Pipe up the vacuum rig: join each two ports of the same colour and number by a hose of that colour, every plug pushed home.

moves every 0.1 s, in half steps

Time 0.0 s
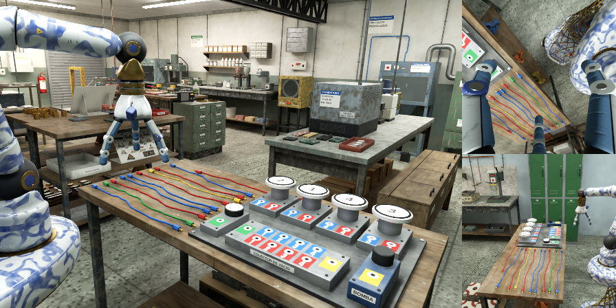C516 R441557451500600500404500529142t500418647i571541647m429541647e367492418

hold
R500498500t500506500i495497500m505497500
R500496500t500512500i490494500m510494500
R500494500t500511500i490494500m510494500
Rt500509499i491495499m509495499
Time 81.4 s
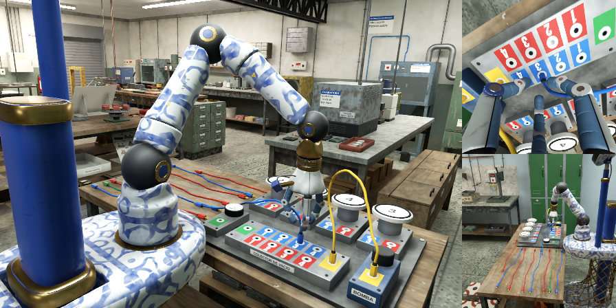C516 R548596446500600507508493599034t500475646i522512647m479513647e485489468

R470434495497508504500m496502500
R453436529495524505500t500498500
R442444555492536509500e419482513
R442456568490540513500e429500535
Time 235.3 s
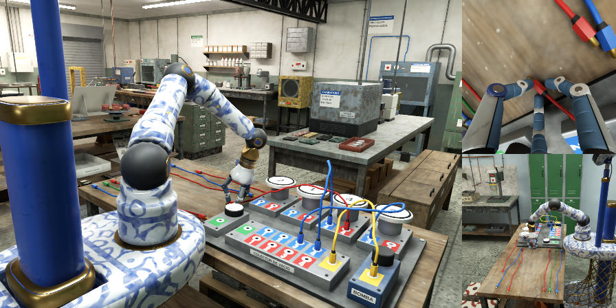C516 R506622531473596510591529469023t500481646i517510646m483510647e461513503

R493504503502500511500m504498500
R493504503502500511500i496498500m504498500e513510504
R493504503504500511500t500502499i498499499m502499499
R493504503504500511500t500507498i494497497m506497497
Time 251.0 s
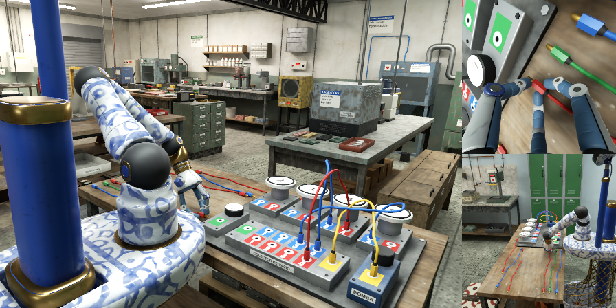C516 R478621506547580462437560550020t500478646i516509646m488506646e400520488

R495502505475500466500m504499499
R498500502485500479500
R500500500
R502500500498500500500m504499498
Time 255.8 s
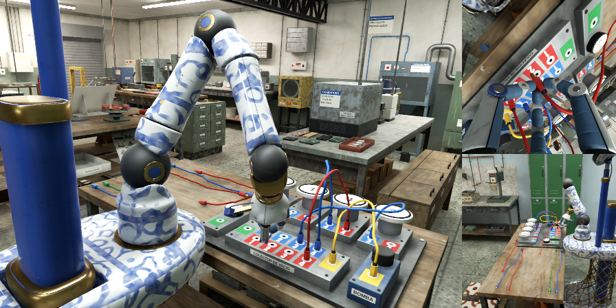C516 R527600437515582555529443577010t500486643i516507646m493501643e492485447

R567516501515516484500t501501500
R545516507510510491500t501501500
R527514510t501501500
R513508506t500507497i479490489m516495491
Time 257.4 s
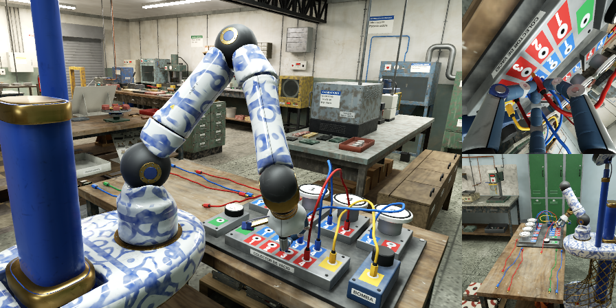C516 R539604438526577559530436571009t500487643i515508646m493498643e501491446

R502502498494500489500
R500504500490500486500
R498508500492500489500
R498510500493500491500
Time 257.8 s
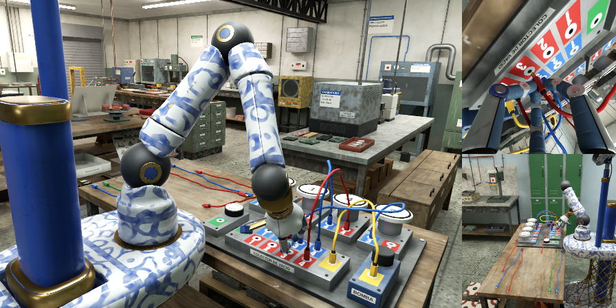C516 R539605437532577555524437574009t500487643i514508646m493497643e500490447

R500512498
R500510500
R500510500
hold
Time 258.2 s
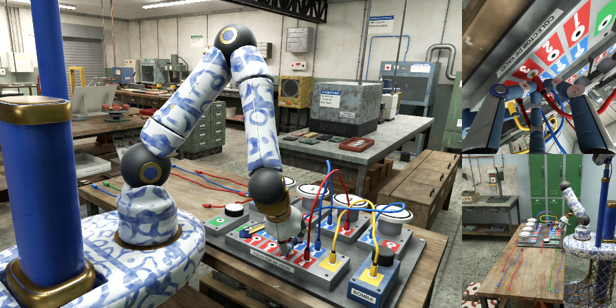C516 R539607437534577553523438575009t500487643i514508646m493497643e501492447

R500504500t500507497i480488488
hold
Ri480488488
hold
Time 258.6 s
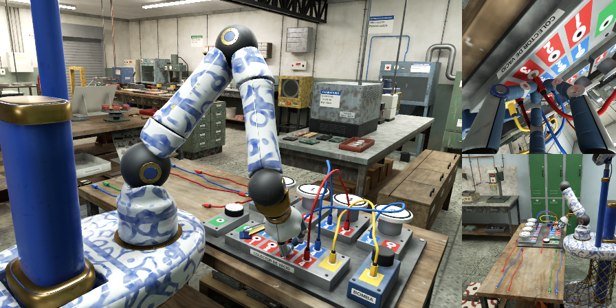C516 R539607437534577554523438575009t500488643i514509646m492498644e502492447

Rt500511494i475485484m521494487
R500506500t500521486i464479469m532488472
R500512500t500526481i459476460m537485463
R500516502t500526481i460475459
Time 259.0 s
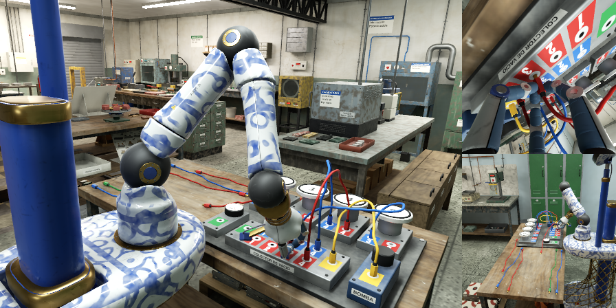C516 R540608437534577553523438575007t500490642i509511646m492496643e503492447

R500518502t500525482i462474460m538486463
R497518504m539487463e519518509
R497520508i467471462e525528520
R494526509501502504500t500523484e545560560
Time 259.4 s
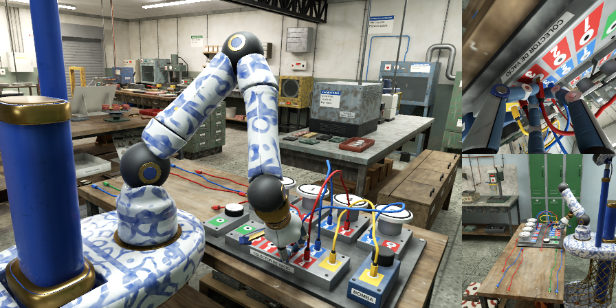C516 R539610436535577553522438575007t500492640i500515642m491493643e506495448

R499524508502500502500t500522485i472469465e555590596
Ri478469469e538574577
Ri481468472
hold
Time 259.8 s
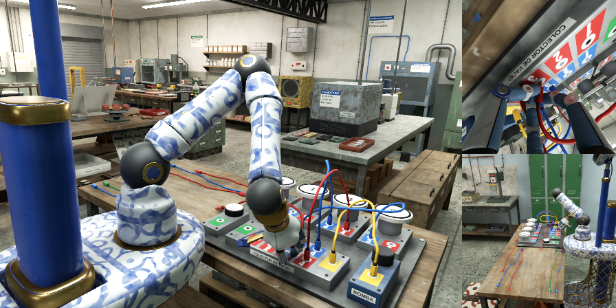C516 R538612436534577553523438575011t500494639i492516639m489489641e512507461

hold
R503504505t500519487i480471472m539491465
R500496500500500502500t500512494i486476482m532495477
R502490502489500508500t500499502i503487498m512506495
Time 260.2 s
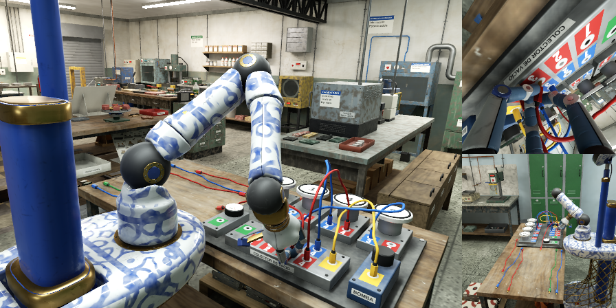C516 R538611435533578553523439576012t500494640i491516638m489486641e512506461

R503486509477502517500t500489507i519496507m495517505
R504482513468504523500t500488506i523498508m492520506e432484580
R504482511463504526500t500490505i522498507m492519505e429498590
R504484511461502528500i515500504m493514503e435512587
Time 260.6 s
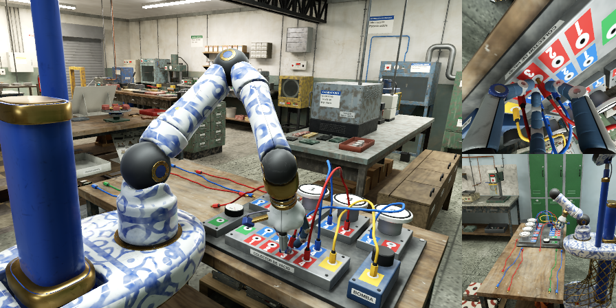C516 R538608437519593532533463587021t500482646i515513647m482505646e499503475

R504484511461502528500i506496501m498514501e444526582
R505484509464504524500i500496499m502505500e456534572
R503486509468504519500t500503500i496496499m504499500e466536557
R501490504482502511500t500505500i494497499m504495500
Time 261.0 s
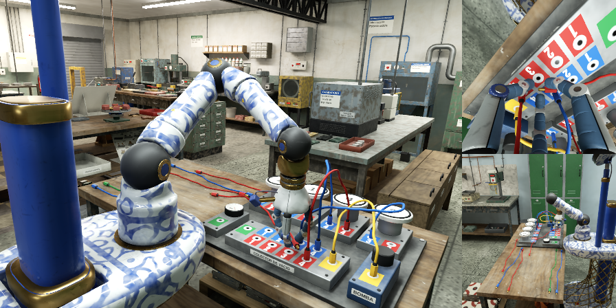C516 R539605438504600508539491592021t500483647i517509647m483511647e490509490

R500494502493500505500t500505500i495498500m504495500
R500496500t500505500i495498500m505496500
R500498500t500504500i495498500m505496500
Ri495497500m505497500
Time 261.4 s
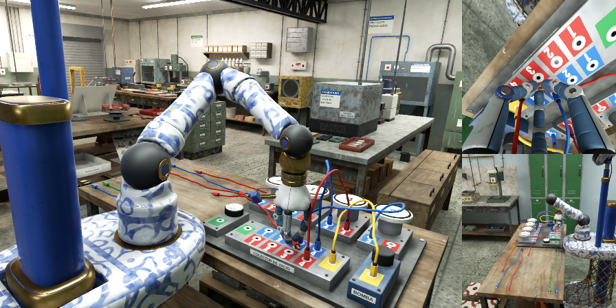C516 R539604438503600507539493592008t500489647i511506647m489507647e489510492

Rt500503499i496498498m505497498
R500502500t500501500i498499500m503498500
R500506500m501499500
R500512500
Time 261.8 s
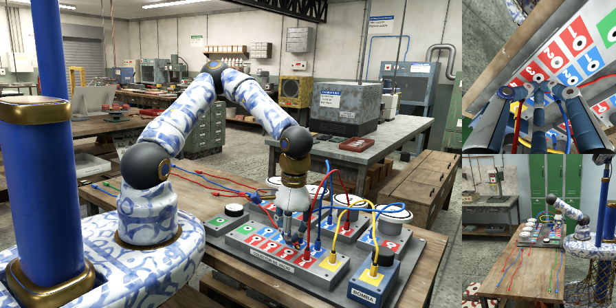C516 R539605438503600507539493592003t500491647i509505647m492505647e489511491

R500514500
R500514500
R500514498
R500514498
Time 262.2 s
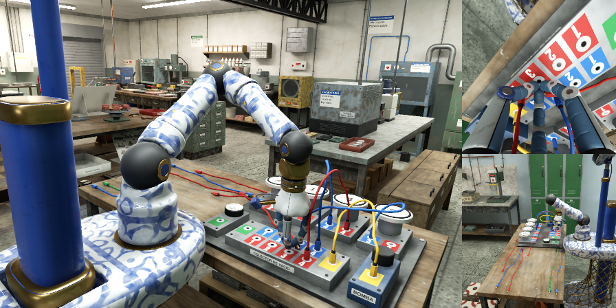C516 R539608438503600507539493592003t500491647i508505647m492505647e490512491

R500512500
R500512502
hold
hold
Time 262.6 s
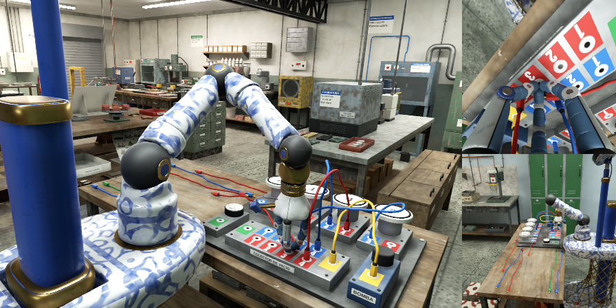C516 R539610438503600507539493592003t500491647i508505647m492505647e491512491

R500500498
hold
R500498500
R498490500
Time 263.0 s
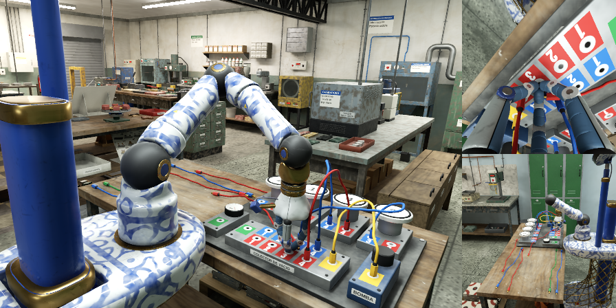C516 R539610438503600507539493592003t500491647i508505647m492505647e492512491

R496484499t500498500i502501500m498501500
R496474499t500492500i507504500m493504500
R496466497t500487500i511506500m489506500
R496462497i509505500
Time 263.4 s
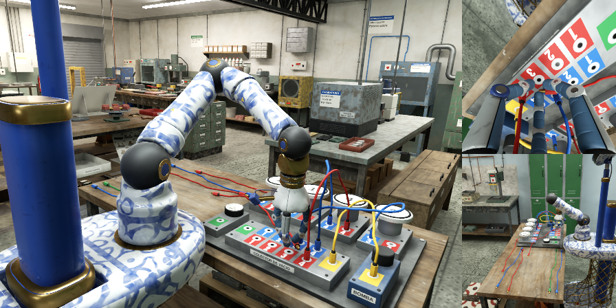C516 R538604438503600507539492592020t500481647i515509647m485509647e489509491

R496464497t500494500e484490501
R496474499
R496484499m499501500
hold
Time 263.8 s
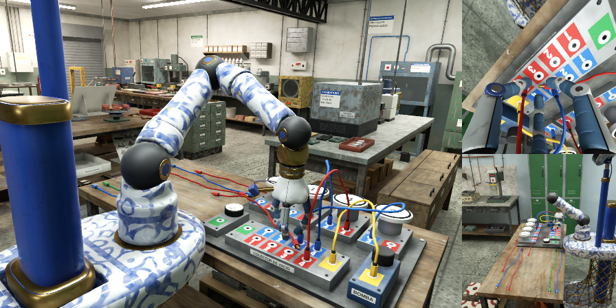C516 R537599437503600507539492592028t500478647i519511647m481511647e486507491

R500498500
hold
hold
R504500503t500503500i497498500m503498500
R507502505500500498500t500506500i495497500m505497500
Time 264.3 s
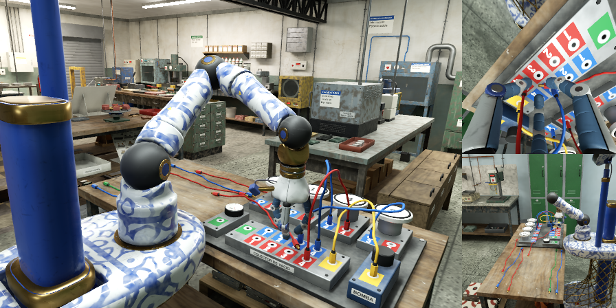C516 R538599438503600507539492592026t500479647i518510647m482510647e486507491

R511502508499500496500
R514504510499500494500t500506500i495497500m505497500
R516506511499502492500t500505500i495497500m505497500
R514506510499502492500t500505500i495497500m505497500
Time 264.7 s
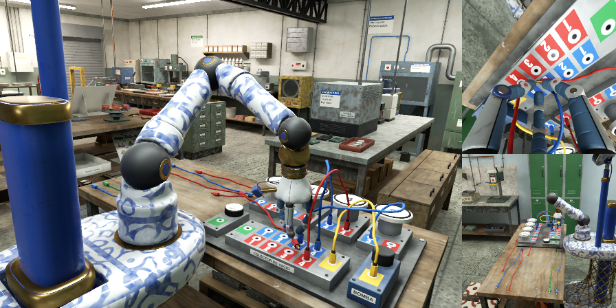C516 R541600440508600506539491592012t500486647i512507647m488507647e485508492

R514506510498502489500t500502499i498499499m502499499
R514508510498502489500t500510495i488493493m513493493
R513510510498502488500t500502500i498499500m503499500e490510514
R513512510498502488500t500506497i491495495m509495495e488510514
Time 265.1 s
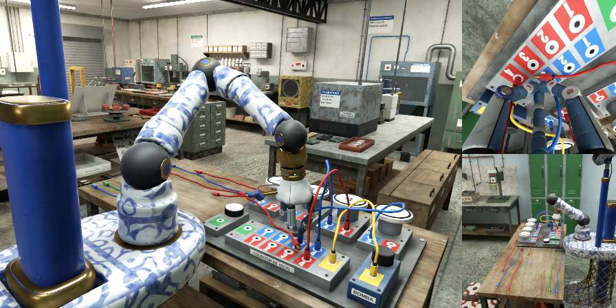C516 R544602442516599504540490591001t500491646i507504646m493504646e483509494

R511514510498502486500t500508496i488494493m511494493e486506512
R509516508498502486500t500499501i501501501m499501501
R505516505498502488500t500500501i499499500m502499500
R504518503497502491500
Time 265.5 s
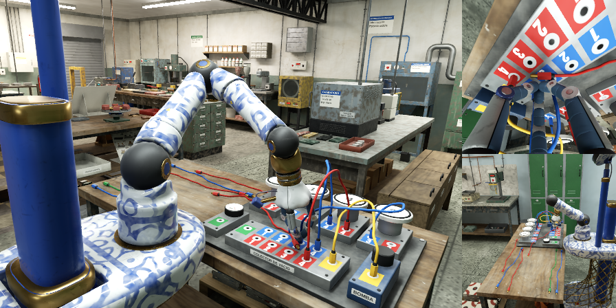C516 R546606443525597503540487591001t500491646i507504646m493504646e481510496

R502518502t500500501i501501501m499501501
R500516500
R500512500
R500508500
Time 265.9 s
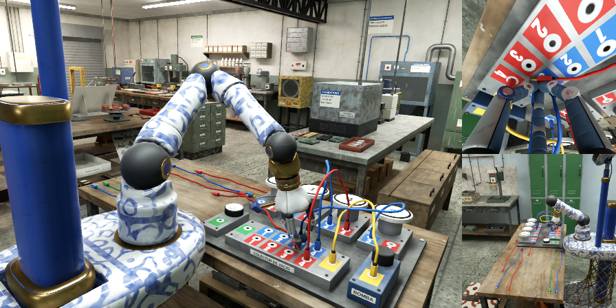C516 R546608444526597502540487591002t500491647i506504646m492505647e481511496

R495506503
R490504509
R486502514i504500502
R481502517i505501502
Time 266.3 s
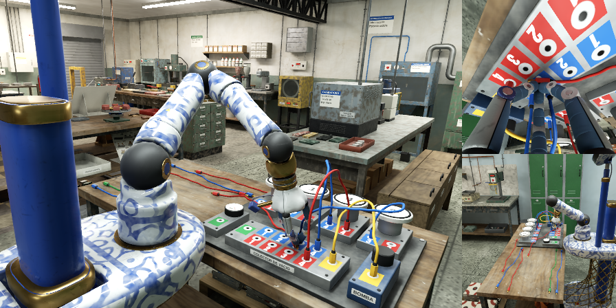C516 R544609445526597502540487591002t500491647i505504645m491505647e479511497

R481504517i505501502
R481504517t500500499i506501502
R481502519i505501502e474504510
R481500519i504501502
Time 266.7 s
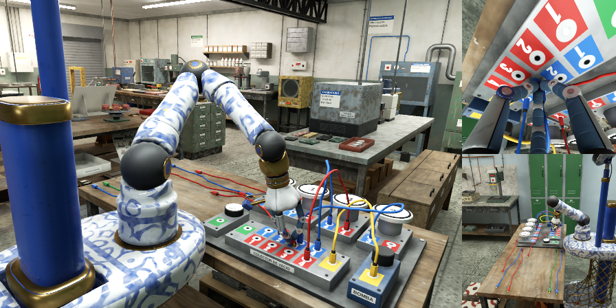C516 R540609449526597502540487591005t500491646i510505647m490504647e474511499

R479500519i500500501
R481500517i498500499m502501499
R486494512m501500499
R491486507i498500499
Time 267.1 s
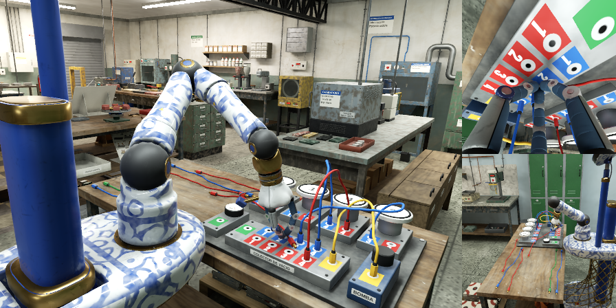C516 R536608452526597502540487591003t500491646i509505646m492505646e468510500

R497480504
R500478502t500496500i502501500m496502500
R500478500t500491500i508504500m491505500
R500482500t500488500i510506500m489506500
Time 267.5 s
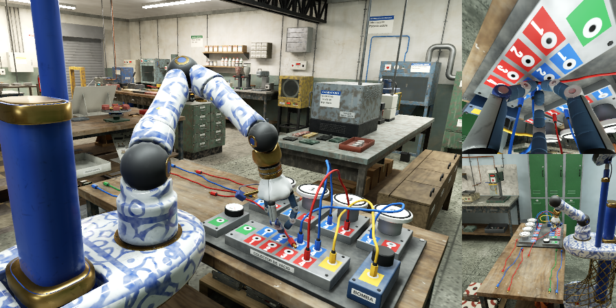C516 R536604452526597502540487591013t500485646i512507646m488508646e465508499

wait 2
R500500500
hold
Rt500502500i498499500m501499500
R502500498t500504500i496498500m503498500
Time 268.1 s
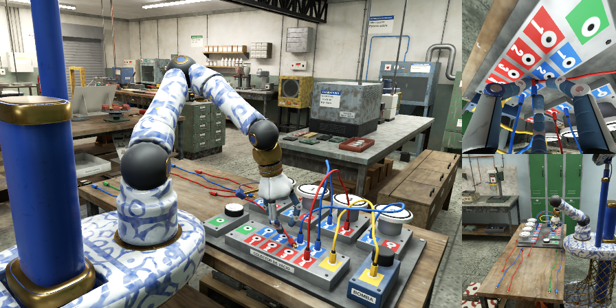C516 R536603452526597502540487591027t500478646i519511646m481511646e464508499

R505500495
R510498489t500504500i496497500m503498500e516502501
R515498484500502498500t500504500i496497500m503498500e523502498
R519500483503502496500i496497500m503498500e525500494
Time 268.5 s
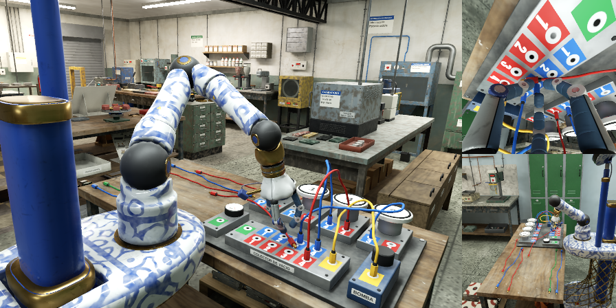C516 R538603450526597502541487590018t500484646i514508647m485509646e467508499

R519500483503502496500t500504501i496498500m504498501
R519500483503504494500t500504501i495498500
R517500483503504492500t500504500m504498500
R517502483504504490500t500503499i496497498m505497498
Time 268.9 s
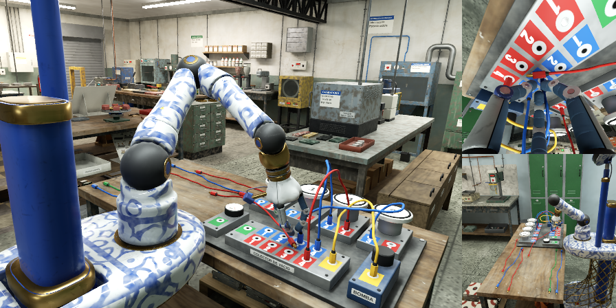C516 R542603447530595504542483589008t500488647i509506647m488507647e472507497

R517504483506504491500t500512494i486491491m515491491
R517508483506506489500t500502499i497498498m503498498
R515510482506506489500t500507496i490495494m509495494
R512514486506506491500t500502499i497498499m502499499
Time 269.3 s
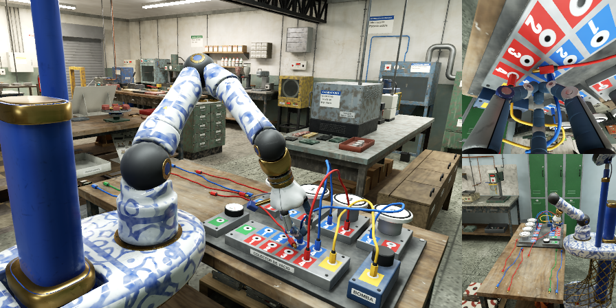C516 R546605443537593506544476587000t500492645i506503645m493504645e478506494

R512516488503504492500t500501500i498499500m501500500
R510518491
R505520493i498499499
R503520494t500500501i502501501m500501502
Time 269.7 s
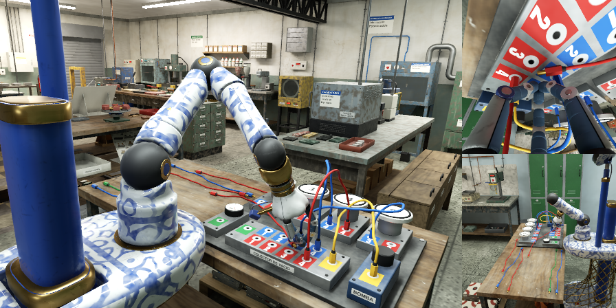C516 R548608441540591507544474586001t500491646i506503646m492504645e483508493

R502516498
R502510500i502501501m500500501
R500506500
hold
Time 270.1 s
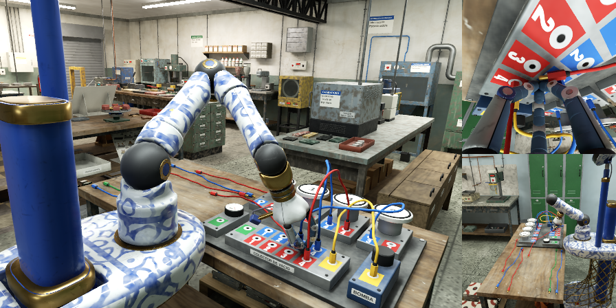C516 R548611441540591507544474586003t500491647i508504647m492505647e485510493

hold
hold
R495500503
R493500505
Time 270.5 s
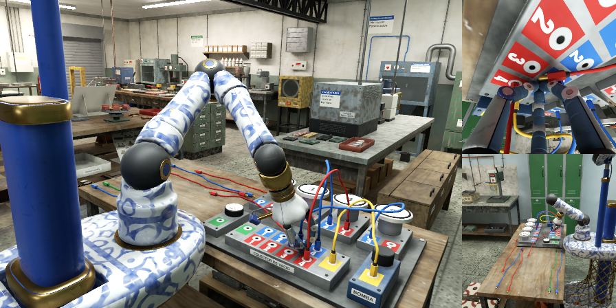C516 R548611441540591507544474586002t500491647i508505647m492505647e485510493

R489500508
R484500510
R482500509
R482500509t500499500
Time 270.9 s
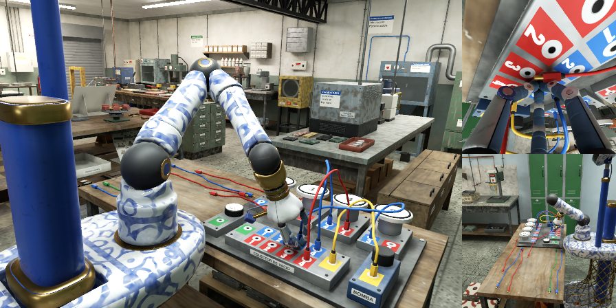C516 R545611443540591507544474586002t500491647i508505647m492505647e481509494

R482500509
R484500512
R486500512i501500500
R488500510
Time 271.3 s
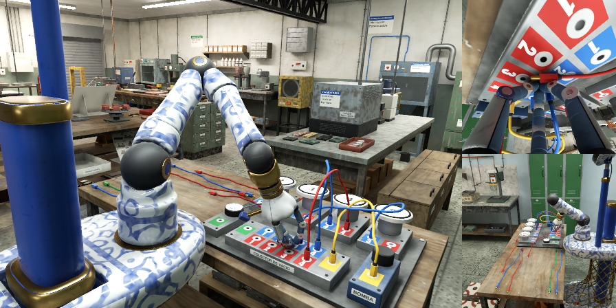C516 R541611445540591507544474586002t500490647i507505646m492504647e477508495

R493500507
Ri503500501
R500502500500500502500
Ri504500501
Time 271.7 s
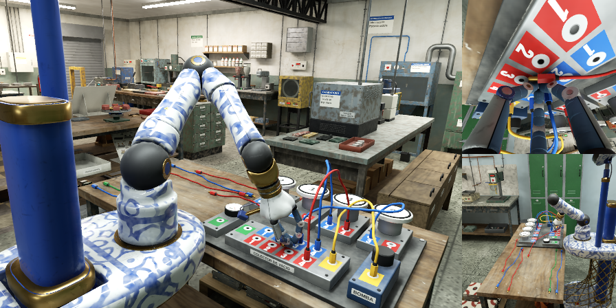C516 R541611446539592507545474586003t500490647i507505646m492504647e476508496

hold
hold
R502498500i504499501
R502494500498498502500t500498500i507501502m498502500
